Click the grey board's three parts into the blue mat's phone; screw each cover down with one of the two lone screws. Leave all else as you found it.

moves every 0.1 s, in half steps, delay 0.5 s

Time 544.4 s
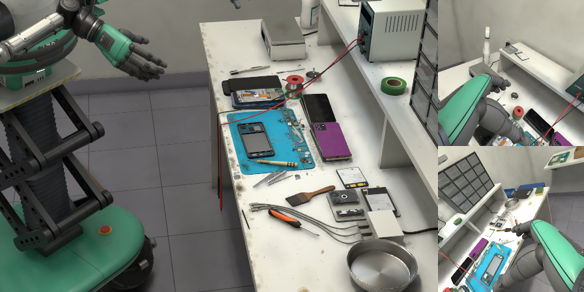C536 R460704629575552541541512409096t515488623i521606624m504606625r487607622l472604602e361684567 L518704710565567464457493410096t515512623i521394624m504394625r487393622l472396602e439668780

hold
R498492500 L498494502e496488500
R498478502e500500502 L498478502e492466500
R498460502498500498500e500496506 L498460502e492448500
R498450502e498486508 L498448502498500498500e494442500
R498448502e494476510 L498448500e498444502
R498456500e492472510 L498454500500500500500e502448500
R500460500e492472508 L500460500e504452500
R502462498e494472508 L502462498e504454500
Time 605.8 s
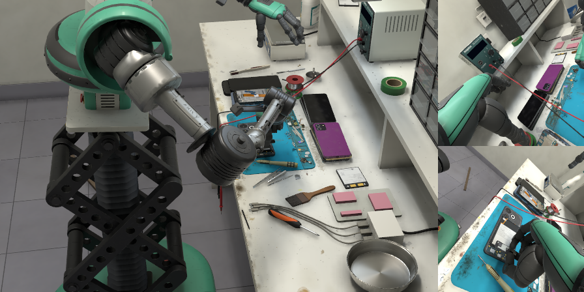C536 R527777635499600500488500599002t518534606i519557608m506544565r490542557l478541552e503712535 L541731695527595485416531545096t515512623i521394624m504394625r487393622l472396602e446646747

hold
hold
R500502500500500498500
R500506500
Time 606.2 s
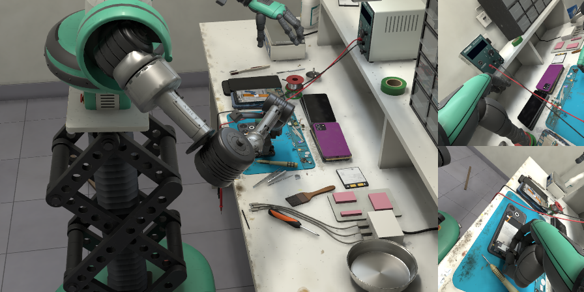C536 R527780635499600500488500599002t518534606i519557608m506544565r490542557l478541552e502713535 L541731695527595485416531545096t515512623i521394624m504394625r487393622l472396602e446646747

R498510500498500498500
R500512500498500496500
R500514500
R498512500
R500508500
R500506498
hold
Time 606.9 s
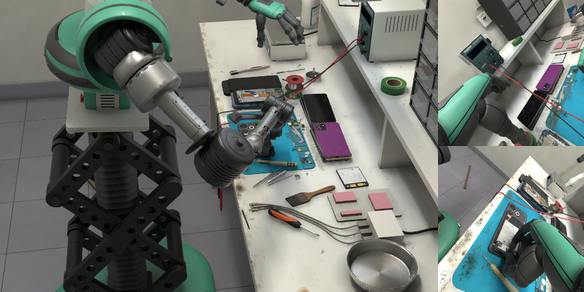C536 R527781635501600499488501599002t518534606i519557608m506544565r490542557l478541552e502713536 L541731695527595485416531545096t515512623i521394624m504394625r487393622l472396602e446646747

hold
R498502500496500500500
hold
R500502500496500500500
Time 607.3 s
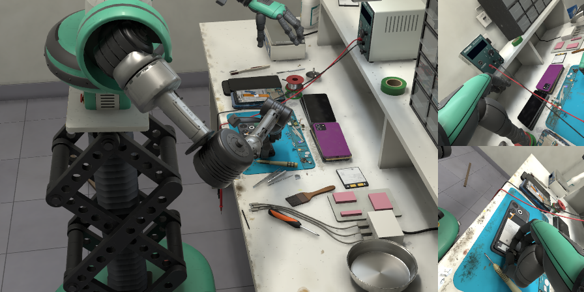C536 R527783635502600499488501599002t518534606i519557608m506544565r490542557l478541552e502714536 L541731695527595485416531545096t515512623i521394624m504394625r487393622l472396602e446646747

R500502500
hold
hold
R500502500496500500500
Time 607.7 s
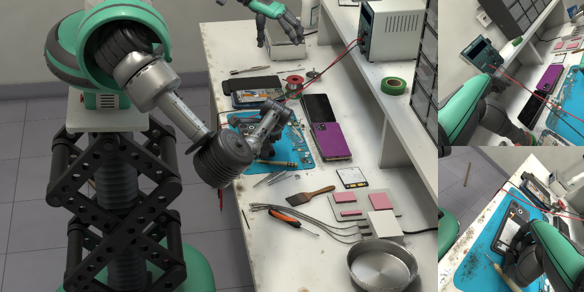C536 R527784635502600498488502599002t518534606i519557608m506544565r490542557l478541552e502714537 L541731695527595485416531545096t515512623i521394624m504394625r487393622l472396602e446646747

R498502500494500500500
hold
hold
R500502500
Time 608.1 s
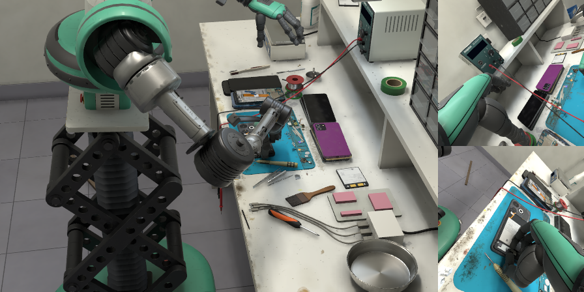C536 R527784635502600497488503599002t518534606i519557607m506544565r490542557l478541552e502714537 L541731695527595485416531545096t515512623i521394624m504394625r487393622l472396602e446646747

hold
hold
hold
R500500500
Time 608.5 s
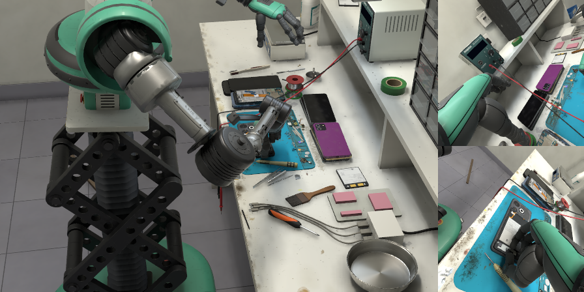C536 R526784635502600495488506599002t518534606i519557607m506544565r490542557l478541552e503714538 L541731695527595485416531545096t515512623i521394624m504394625r487393622l472396602e446646747

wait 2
Rt499501499i500497498
Rt500501500i500499500
Rt500499500i500501500
Rt500498500i500502500
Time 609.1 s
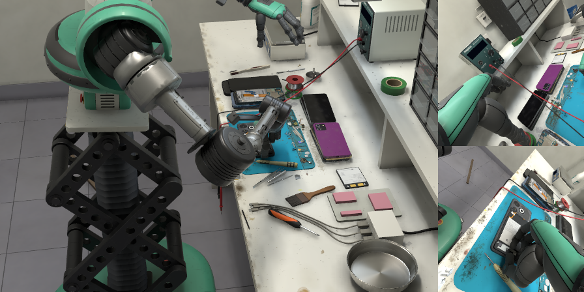C536 R526783635502600495488506599002t518533606i519557607m506544565r490542557l478541552e503714538 L541731695527595485416531545096t515512623i521394624m504394625r487393622l472396602e446646747

Rt500497500i500503500
Rt500497500i499503501
R498500500t500496500i499507501m500500502r500499501l500500501
Rt500498500i499508501m500499505r500500502l500500503
